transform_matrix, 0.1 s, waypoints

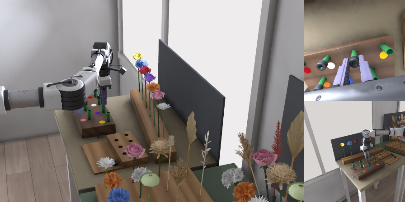R 713 356 104, 0 0 -100, 19 -98 0, 21. Camera 679 -1294 927, 13 88 -45, 99 -14 1
matrix: 0.981 0.193 0.001 0.713 0.193 -0.981 -0.001 0.356 0.001 0.001 -1.000 0.104; gripper: 0.021

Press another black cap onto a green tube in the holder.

matrix: 0.981 0.193 -0.005 0.713 0.193 -0.981 -0.008 0.357 -0.006 0.007 -1.000 0.102; gripper: 0.000
